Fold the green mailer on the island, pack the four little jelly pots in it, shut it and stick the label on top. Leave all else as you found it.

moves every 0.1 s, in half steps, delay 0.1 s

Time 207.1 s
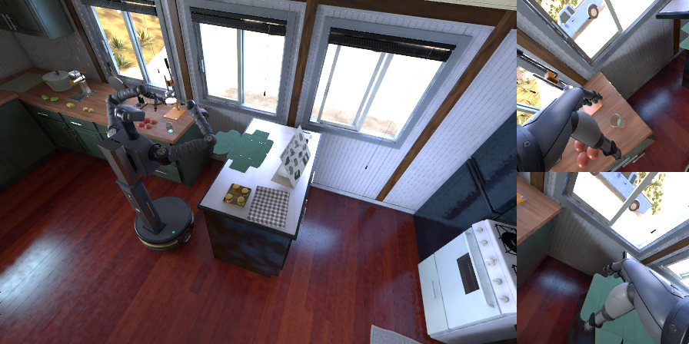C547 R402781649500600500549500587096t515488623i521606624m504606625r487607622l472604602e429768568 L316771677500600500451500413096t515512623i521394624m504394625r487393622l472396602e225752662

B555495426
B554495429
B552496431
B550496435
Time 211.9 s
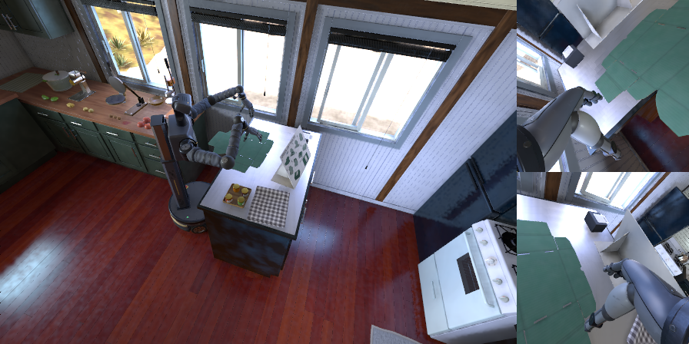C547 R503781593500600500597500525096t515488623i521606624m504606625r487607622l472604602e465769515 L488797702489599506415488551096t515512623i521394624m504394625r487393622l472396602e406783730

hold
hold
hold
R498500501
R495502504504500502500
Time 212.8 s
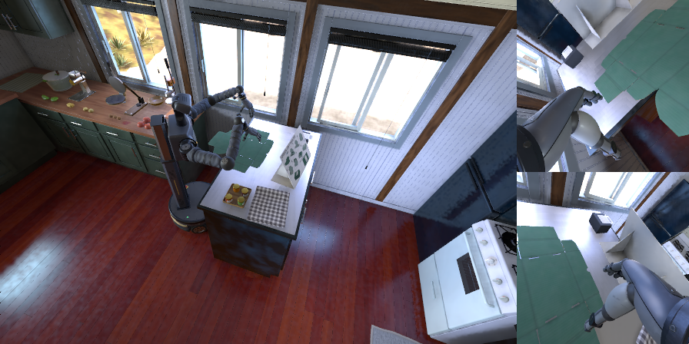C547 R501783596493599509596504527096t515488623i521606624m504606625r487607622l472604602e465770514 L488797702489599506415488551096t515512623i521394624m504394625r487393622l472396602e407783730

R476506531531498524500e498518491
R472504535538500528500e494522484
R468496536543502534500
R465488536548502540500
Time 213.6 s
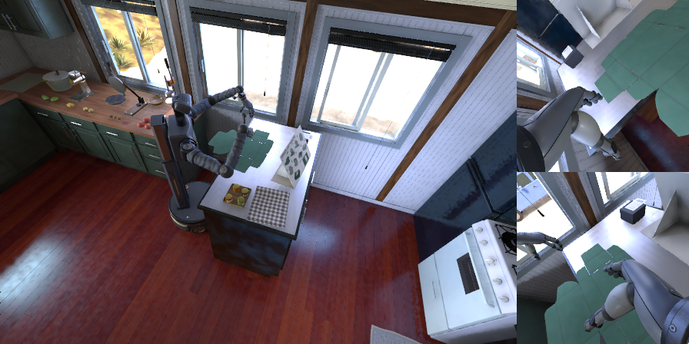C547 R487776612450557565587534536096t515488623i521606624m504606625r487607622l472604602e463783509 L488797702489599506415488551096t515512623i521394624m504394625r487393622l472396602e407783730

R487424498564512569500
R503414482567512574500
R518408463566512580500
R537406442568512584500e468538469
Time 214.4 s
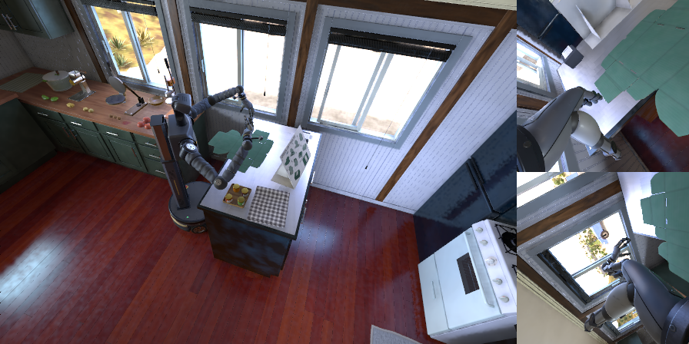C547 R496735597482424563525558577096t515488623i521606624m504606625r487607622l472604602e453801499 L488797702489599506415488551096t515512623i521394624m504394625r487393622l472396602e406783730

R536492532536460625500e512494511 L500500503
R541508541533458627500e516490515
R545524546530458630500e517488517
R543542550527460632500e516486515
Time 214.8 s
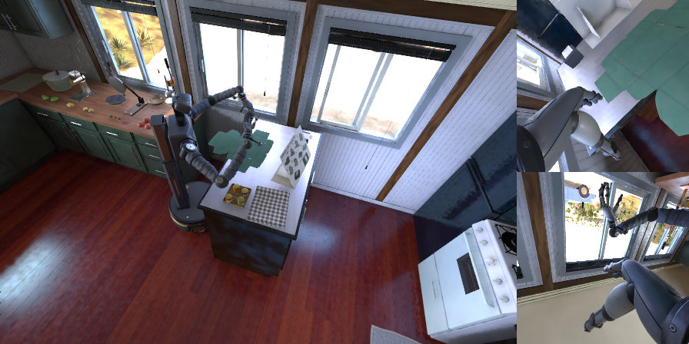C547 R508735603545423545456525587096t515488623i521606624m504606625r487607622l472604602e455800501 L488797702489599506415488551096t515512623i521394624m504394625r487393622l472396602e406783730

R538560557524464635500
R528578560520466636500
R515594564517470636500
R504604560513476634500
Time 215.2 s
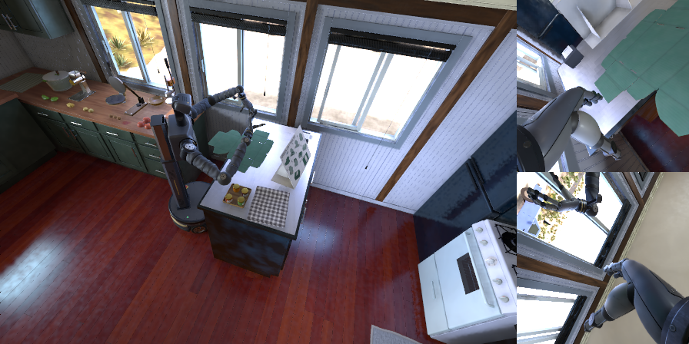C547 R517752616583486554446454570096t515488623i521606624m504606625r487607622l472604602e458797505 L488797702489599506415488551096t515512623i521394624m504394625r487393622l472396602e407783730

R496606554506488627500
R491596542495502613500
R487586527483510597500e517452520
R481580511476516582500e514444517
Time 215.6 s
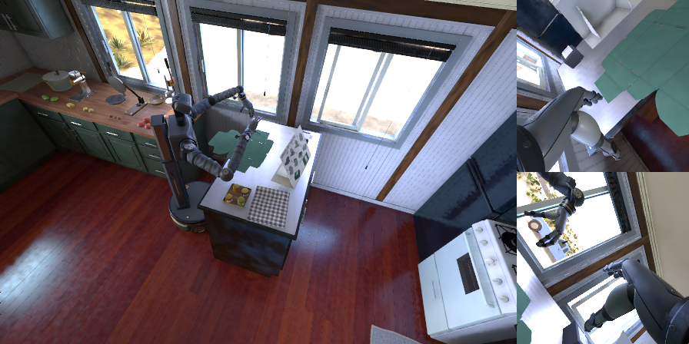C547 R515777627560555558502426567096t515488623i521606624m504606625r487607622l472604602e462792509 L488797702489599506415488551096t515512623i521394624m504394625r487393622l472396602e407783730

R479570491472520569500e509454511
R481558469469518553500e504468505
R481542450466512537500e498478494 Le498498501
R477530440464504526500e494488490
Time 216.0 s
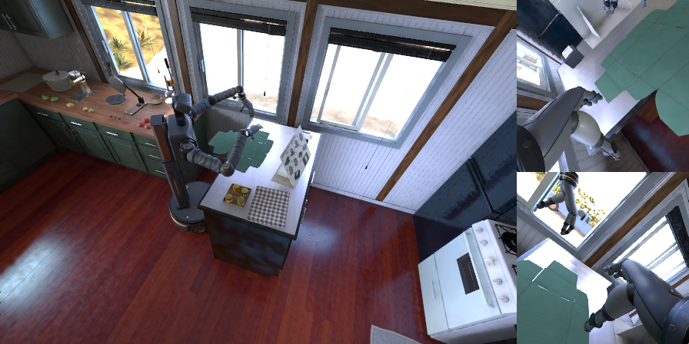C547 R510792623533587536542453578096t515488623i521606624m504606625r487607622l472604602e464782512 L488797702489599506415488551096t515512623i521394624m504394625r487393622l472396602e406783730

R473522438464498523500e492490488
R467518441469494522500e492490488
R464514446470490520500e494494490
R463508450474488519500e496494495
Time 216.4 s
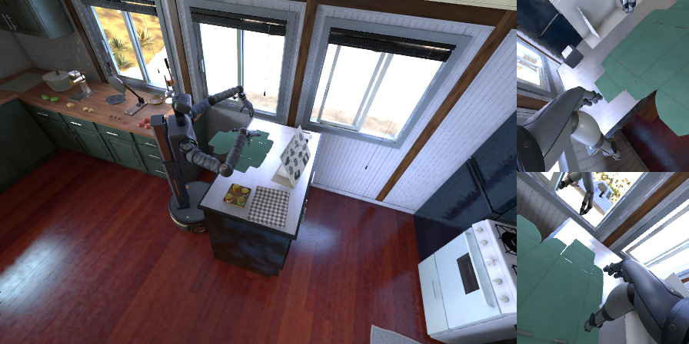C547 R503798609516598513546481587096t515488623i521606624m504606625r487607622l472604602e462780509 L488797702489599506415488551096t515512623i521394624m504394625r487393622l472396602e406783730

R464504455476488518500e495494491
R465502459479488515500e497492497
R467500465482488513500e497494497
R471500470486488512500e497498497
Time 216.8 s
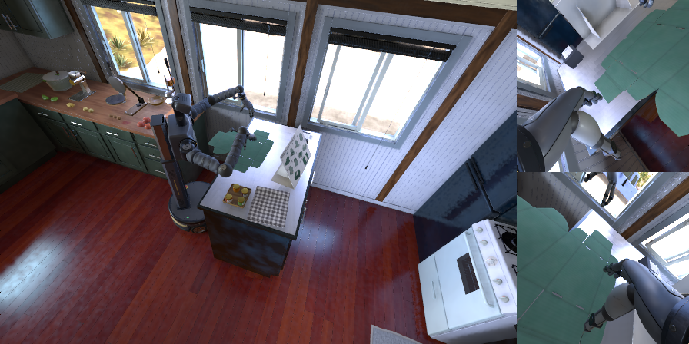C547 R495799598503600497538501592096t515488623i521606624m504606625r487607622l472604602e461779507 L488797702489599506415488551096t515512623i521394624m504394625r487393622l472396602e406783730

R478498474489490509500e499500498
R483498480491492508500
R485500486494494505500
R492498494
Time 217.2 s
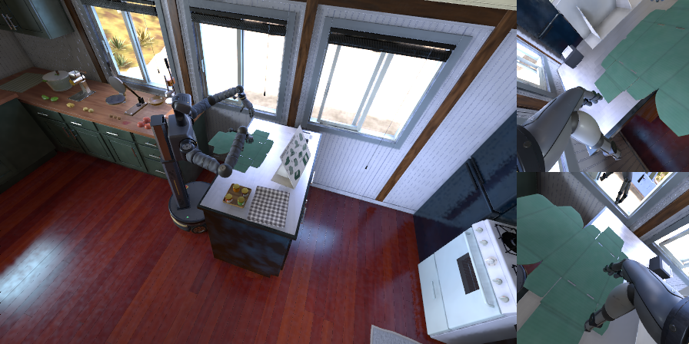C547 R490799593497599489531511594096t515488623i521606624m504606625r487607622l472604602e461779506 L488797702489599506415488551096t515512623i521394624m504394625r487393622l472396602e406783730

R497498497498500501500
hold
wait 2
Li499500500m500507500r500502500
Li497500500m500533494r500520501l501508504
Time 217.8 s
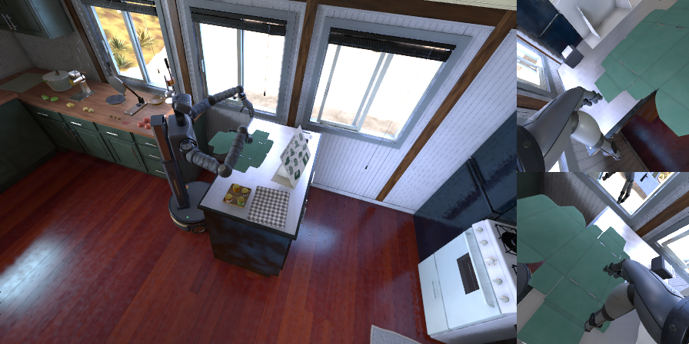C547 R489799592496599488531512594096t515488623i521606624m504606625r487607622l472604602e461778506 L488797702489599506415488551096t515512623i521394624m504394625r487393622l472396602e406783730

Li495500500m501555473r501551487l503537506
Li495500500m502550457r502562457l507561486
Lm502527461r502541448l506553460
Lr502515463l505526456
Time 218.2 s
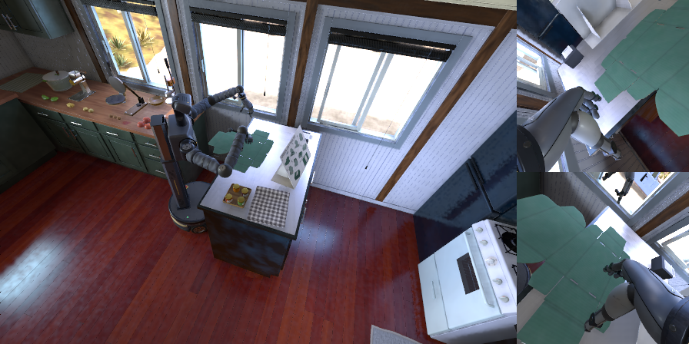C547 R489799592496599488531512594096t515488623i521606624m504606625r487607622l472604602e461778506 L488797702489599506415488551075t515512623i516395624m505448599r488446606l474436607e406783730

Lm500502492l501503474
Lm500501495r500500498l500500492
Lm500500496r500500498l500500498
Rm500497500 Lr500500498l500500498
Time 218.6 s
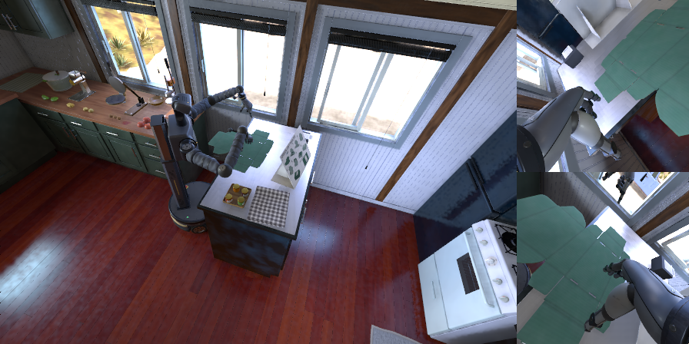C547 R489799592496599488531512594096t515488623i521606624m504606625r487607622l472604602e461778506 L488797702489599506415488551072t515512623i515395624m506456577r490461570l479461564e406783730

Ri498500500m500480498r500487501l500497502 Lr500500498l500500498
Ri496500500m500453483r500460494l502476507 Lr500500498l500500498
Ri495500500m502445459r502439468l506444494 Ll500500498
Rm503461454r503450451l507440465 Lr500499499
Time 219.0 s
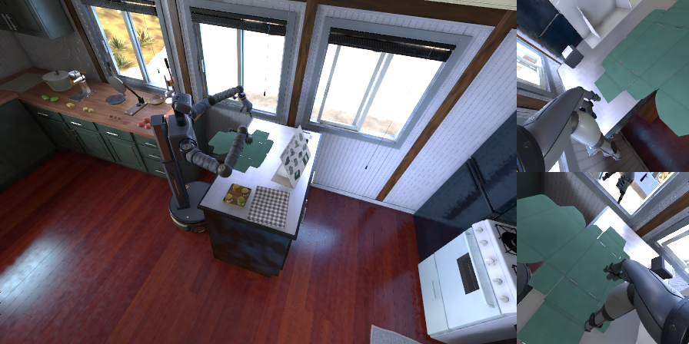C547 R489799592496599488531512594091t515488623i519606624m504582622r487589622l472597606e461778506 L488797702489599506415488551072t515512623i515395624m506456574r490461567l479461561e406783730

Ri498500500m502485468r502476457l504463454
R500500500r501495479l501491465
Rm500500496
Rr500500495l501501495
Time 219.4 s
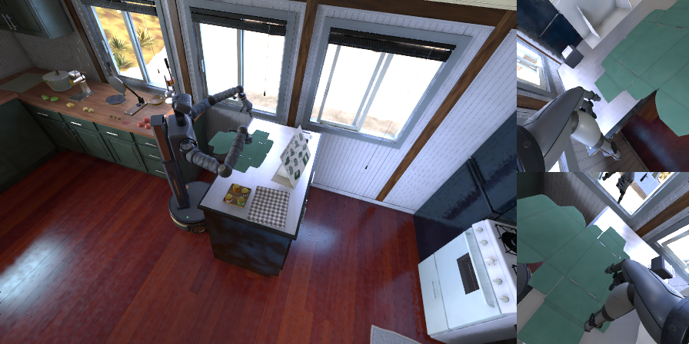C547 R489799592496599488531512594072t515488623i516605624m506544576r490540572l478538565e461778506 L488797702489599506415488551072t515512623i515395624m506456574r490460566l479461560e406783730

Rr500501495
hold
R496512511 L502516490
R490534538 L508552472
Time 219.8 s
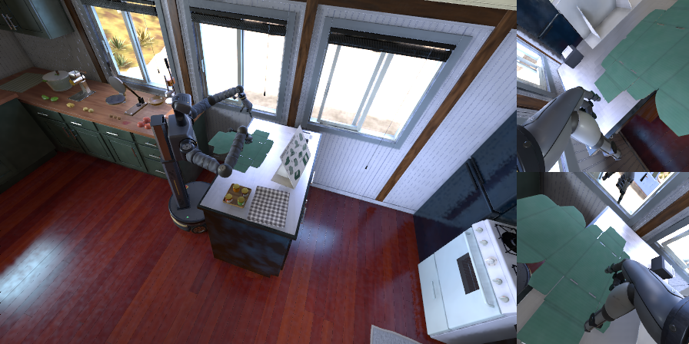C547 R489799592496599488531512594072t515488623i515606624m506544574r490540567l479539560e461778506 L488797702489599506415488551072t515512623i515395624m506456574r490460566l479461560e406783730

R484552558 L511582461
R482558565 L513594460
R483560563 L508588467
R485560556 L504578478
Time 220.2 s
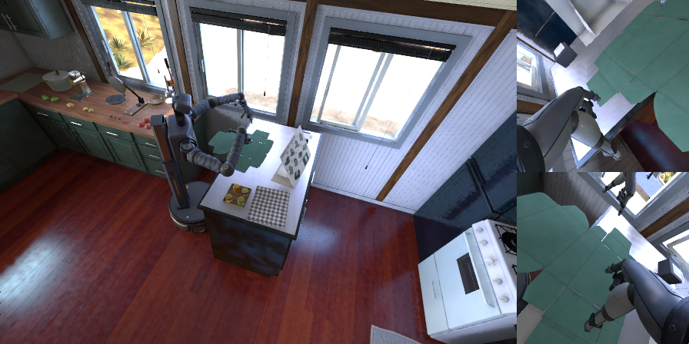C547 R486808603496599488531512594072t515488623i515606624m506544574r490540566l479539560e464782512 L490812695489599506415487551072t515512623i515395624m506456574r490460566l479461560e407791730

R485562544 L501558489500500497500
R491560529 L499530496
R496546514e501514504
R498522504
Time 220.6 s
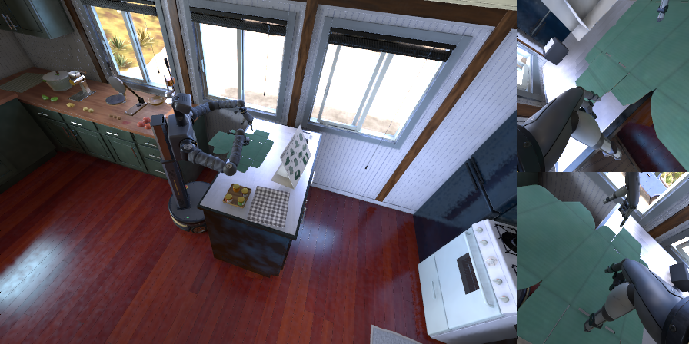C547 R483822613496599488531513594072t515488623i515606624m506544574r490540566l479539560e467788518 L491825692490599506415488551072t515512623i515395624m506456574r490460566l479461560e405797730

hold
L500498500
hold
hold
hold
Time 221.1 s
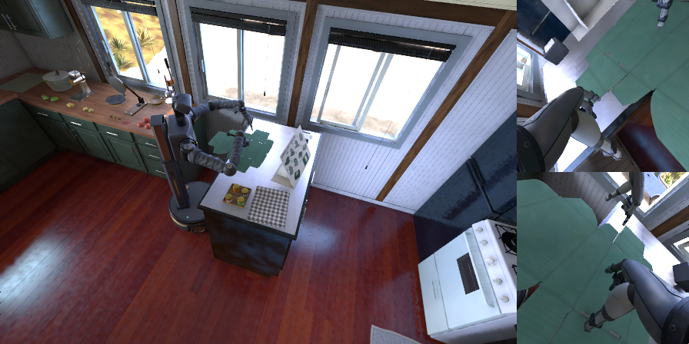C547 R483825613496599488531512594072t515488623i515606624m506544574r490540566l479539560e467788518 L491825692490599506415488551072t515512623i515395624m506456574r490460566l479461560e405797730

R500510500 L500510500
R500520500 L500522500e494504502
R500524500 L500522500e498500501
R500522500 L502512499
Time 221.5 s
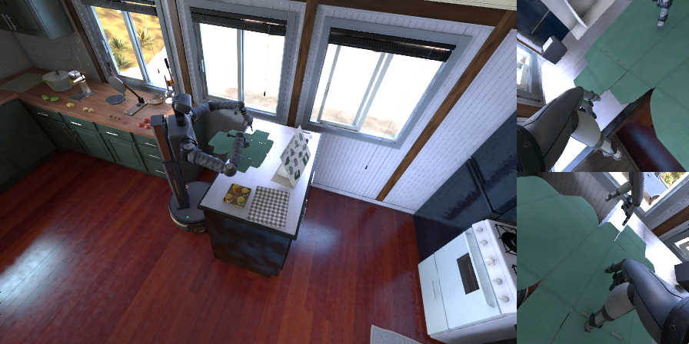C547 R483828613496599488531512594072t515488623i515606624m506544574r490540566l479539560e467789518 L491828692490599506415488551072t515512623i515395624m506456574r490460566l479461560e405797730

R499512498 L509504495500502500500
L519502491
R500504500498498501500 L531500489
R500504500 L538500489500502500500
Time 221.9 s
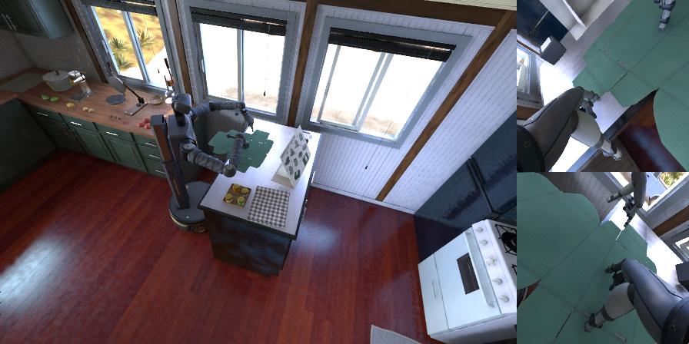C547 R483829613497599489531511595072t515488623i515606623m506544574r490540566l479539560e467791518 L494829691490599506415488552072t515512623i515395624m506456574r490460566l479461560e406797729

R500504500498500501500 L544500483
L547500478500504500500
L553500473500504500500
L556500470502504499500
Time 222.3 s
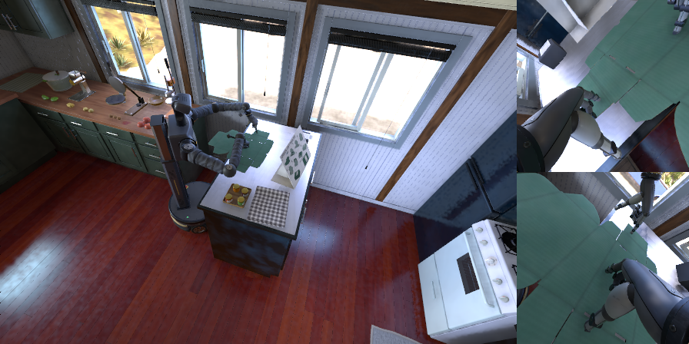C547 R483829614497599489530511595072t515488623i515606624m506544574r490540566l479539560e467791518 L503829687490599506417488554072t515512623i515395624m506456574r490460566l479461560e415797722

L558500463502504499500
L557498459500506500500
L555500453500506500500
L550500451502506499500
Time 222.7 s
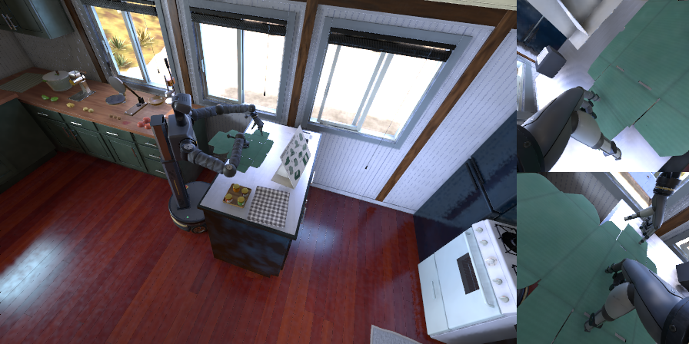C547 R483829614497599489530511595072t515488623i515606624m506544574r490540566l479539560e467791518 L516829678490599507419487557072t515512623i515395624m506456574r490460566l479461560e427795711

Ri501499500 L546500450
L541500449499504498500
L535500452499506498500
Ri501499501 L529500454
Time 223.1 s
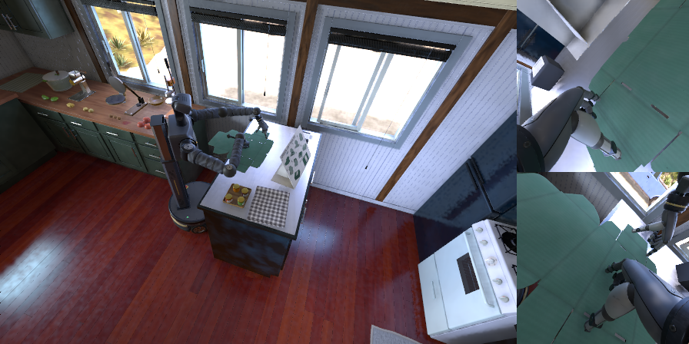C547 R483829614497599489530511595072t515488623i515606623m506544574r490540566l479539560e467791518 L525829667490599507421488560072t515512623i515395624m506456574r490460566l479461560e436792698

L523500459502504499500
L518500466502504499500
L510500481500502500500
L503500495
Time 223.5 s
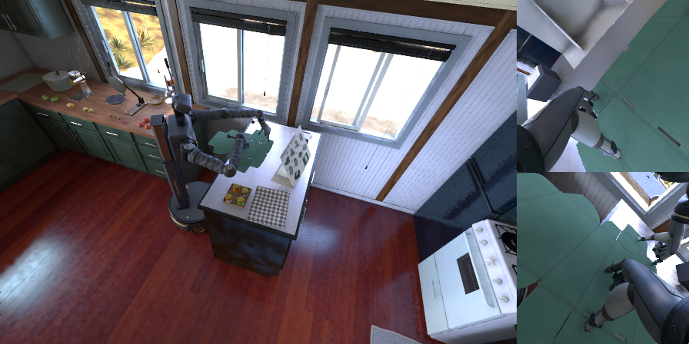C547 R483829613497599489530511595072t515488623i515606624m506544574r490540566l479539560e467791518 L530829659491599508423488563072t515512623i515395624m506456574r490460566l479461560e441789687

Ri500498500
hold
hold
hold
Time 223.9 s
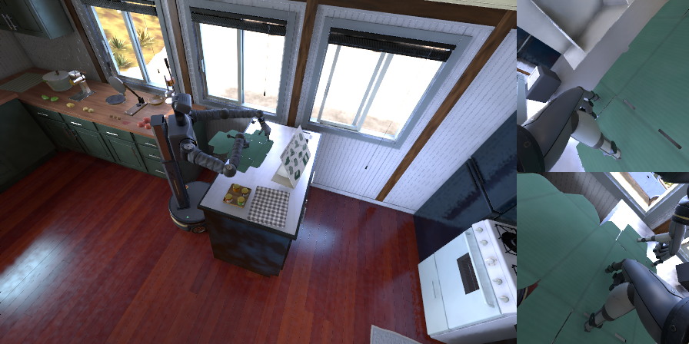C547 R483829614497599489530511595072t515488623i515606623m506544574r490540566l479539560e467791518 L530829659491599508423488563072t515512623i515395624m506456574r490460566l479461560e441789686

Ri501498501
Ri501497501
Ri501495502
Ri501494502
Ri501492502
Ri501491503
Ri501490503
Ri501489503
Ri501489503
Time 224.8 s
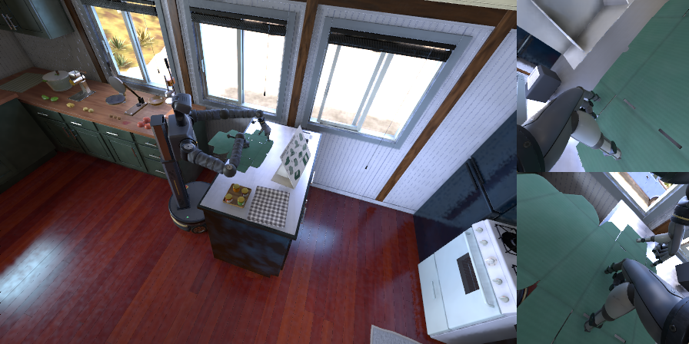C547 R483829614497599490530511595071t515488623i516603624m506544574r490540566l479539560e467791518 L530829659491599508423488563072t515512623i515395624m506456574r490460566l479461560e441789686

hold
Ri500490502
hold
hold
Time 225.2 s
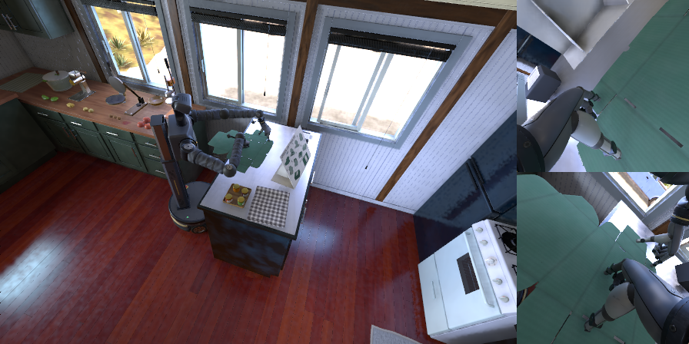C547 R483829614497599490530511595069t515488623i515600625m506544574r490540566l479539560e467791518 L530829659491599508423488563072t515512623i515395624m506456574r490460566l479461560e441789686

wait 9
Ri501493502
hold
hold
Ri501493501
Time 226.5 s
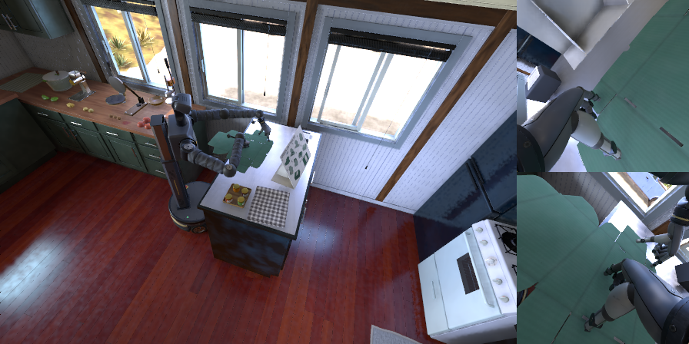C547 R483829614497599490530510595068t515488623i515598626m506544574r490540566l479539560e467791518 L530829659491599508423488563072t515512623i515395624m506456574r490460566l479461560e441789686

Ri501494501
Ri501495501
hold
Ri501495501
Ri501495501
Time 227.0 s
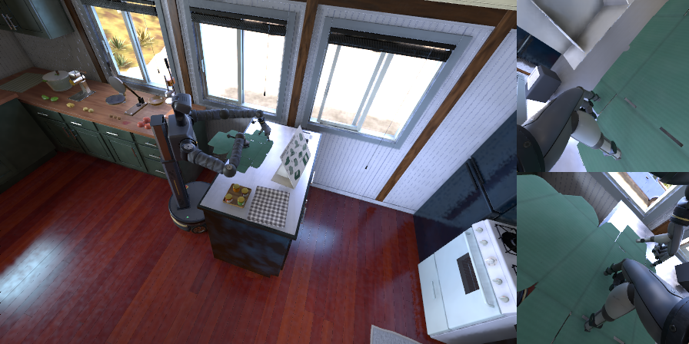C547 R483829614497599490530510595069t515488623i516599625m506544574r490540566l479539560e467791518 L530829659491599508423488563072t515512623i515395624m506456574r490460566l479461560e441789686

hold
hold
Ri500495501
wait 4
Ri501494501
hold
hold
hold
Ri500493502
Ri500492502
hold
hold
R499508496 L489484509500498500500
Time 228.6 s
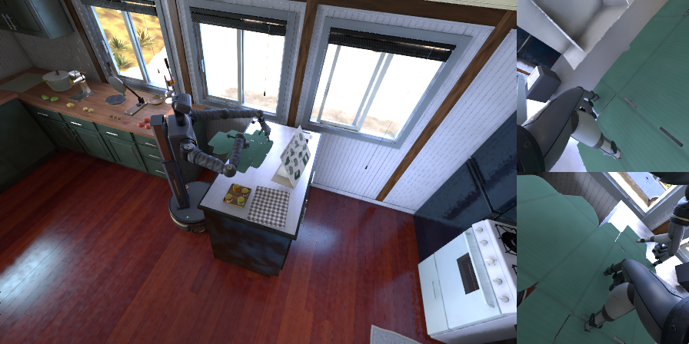C547 R483829614497599490530510595069t515488623i515599626m506544574r490540566l479539560e467791518 L530829659491599508423488563072t515512623i515395624m506456574r490460566l479461560e441789686

Ri501493501 L470458523500494500500e479490558
L446458544500492500500
L425482560500494500500
L416502568498494501500
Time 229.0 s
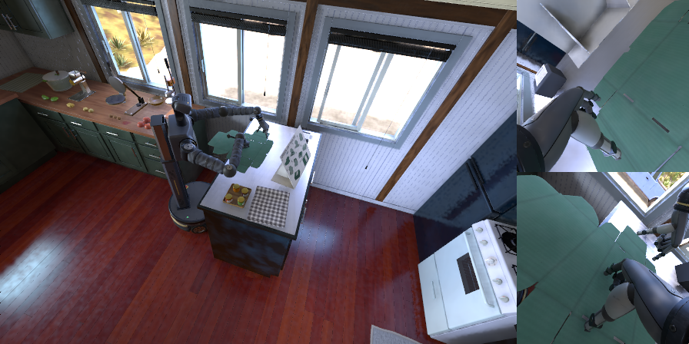C547 R483829614497599490530510595068t515488623i516598625m506544574r490540566l479539560e467791518 L524822664491599508421488560072t515512623i515395624m506456574r490460566l479461560e436788697

L413506567498492501500
L413506567498492501500
L413506567498494501500
L419508562500494503500e421506565
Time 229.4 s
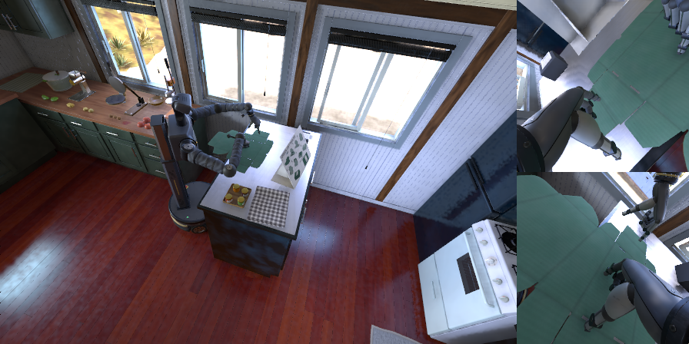C547 R483829614497599490530510595068t515488623i515598625m506544574r490540566l479539560e466791518 L505823679491599507417489555072t515512623i515395624m506456574r490460566l479461560e420794718

L431516554501494502500
L455516536
L481508514
hold
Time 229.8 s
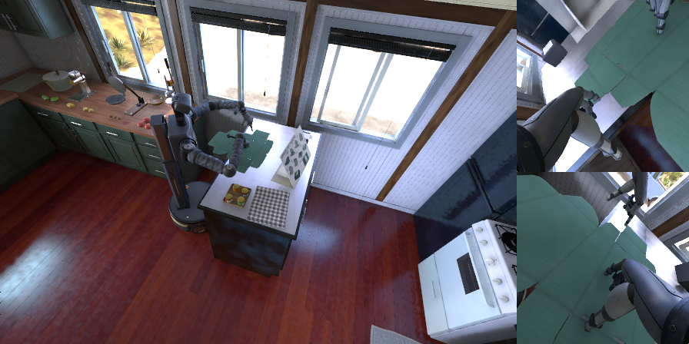C547 R483829614497599490530510595068t515488623i515598625m506544574r490540566l479539560e467791518 L490825690491599507415488552072t515512623i515395624m506456574r490460566l479461560e405796730

hold
hold
hold
hold
hold
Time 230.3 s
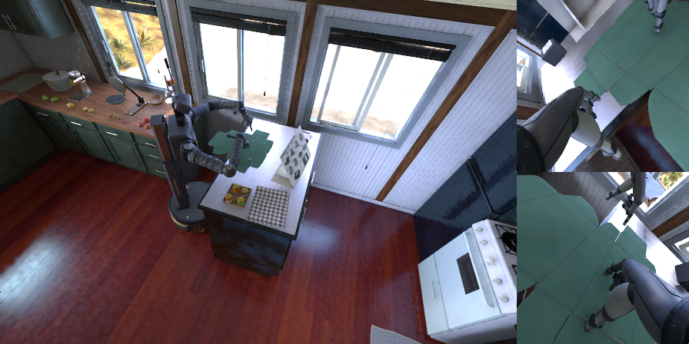C547 R483829614497599490530510595068t515488623i515598625m506544574r490540566l479539560e467791518 L490826690490599507416488552072t515512623i515395624m506456574r490460566l479461560e405796730

R499510496 L502514499
L500526500
R499512496 L500524500
L503514500
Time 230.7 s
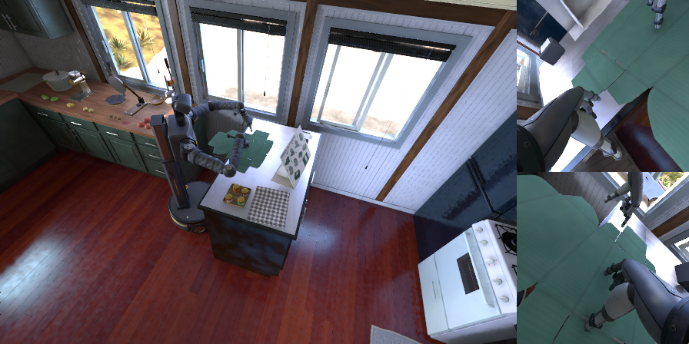C547 R483829614497599490530510595068t515488623i515598625m506544574r490540566l479539560e466791518 L490829690490599507415488552072t515512623i515395624m506456574r490460566l479461560e404797730

L512506495
L521502490
L531502489498502501500
L539502487
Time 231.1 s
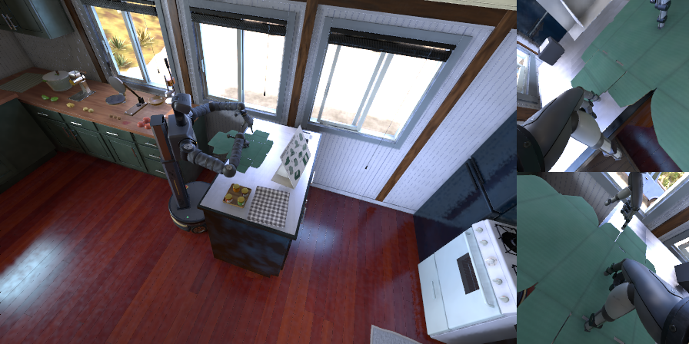C547 R483829614497600491530510595068t515488623i515598625m506544574r490540566l479539560e466791517 L492830689490599507416488552071t515512623i515396624m506456574r490460566l479461560e406798729

L547502484500502500500i500496499
L553504478503504500500i500494498
L559504473i500493497
L562502468500504500500i500493497
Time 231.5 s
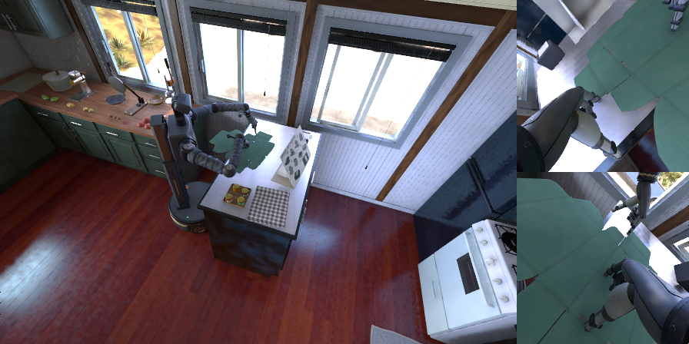C547 R483829614497600490531510595067t515488623i514596626m506544574r490540566l479539560e466791517 L502830685490599507417488555070t515512623i516399625m506456574r490460566l479461560e414798723

Ri503496501 L562502462500504500500i499491496
R499512498 L561504455500506500500i499489496
Ri503497501 L559502449500506500500i499488495
L556502446502506499500i500487495
